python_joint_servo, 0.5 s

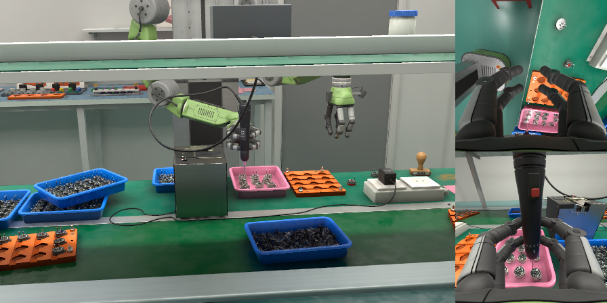R joints -64 -18 38 58 64 76 -9, 475 103 127, 100 0 -2, 0 -100 1, 23, tips 18 -19 146, 18 21 146, -18 20 146, -18 -18 146. L joints 32 -14 69 57 120 148 -81, 433 414 138, 0 0 -100, 98 18 0, 27, tips 18 22 147, 18 -21 147, -18 -21 147, -18 21 147. Torso joints 699. Base. Camera 1971 -67 525, -96 7 -27, 8 100 -1
right.servo_j([-1.124, -0.310, 0.667, 1.007, 1.117, 1.333, -0.161])
right.gripper.move(0.023)
right.move_thumb(0.018, -0.019, 0.146)
right.move_index(0.018, 0.021, 0.146)
right.move_middle(-0.018, 0.020, 0.146)
right.move_ring(-0.018, -0.018, 0.146)
left.servo_j([0.553, -0.245, 1.211, 1.000, 2.100, 2.579, -1.422])
left.gripper.move(0.027)
left.move_thumb(0.018, 0.022, 0.147)
left.move_index(0.018, -0.021, 0.147)
left.move_middle(-0.018, -0.021, 0.147)
left.move_ring(-0.018, 0.021, 0.147)
torso.move(0.699)
base.move(0.000, 0.000, 0.000)

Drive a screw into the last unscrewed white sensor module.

right.servo_j([-1.123, -0.334, 0.693, 1.033, 1.138, 1.331, -0.194])
right.gripper.move(0.009)
right.move_thumb(0.018, 0.014, 0.128)
right.move_index(0.018, -0.026, 0.115)
right.move_middle(-0.017, -0.027, 0.115)
right.move_ring(-0.018, 0.026, 0.116)
left.servo_j([0.553, -0.245, 1.213, 0.999, 2.099, 2.581, -1.423])
left.move_index(0.018, -0.022, 0.147)
left.move_middle(-0.018, -0.022, 0.147)
left.move_ring(-0.018, 0.022, 0.147)
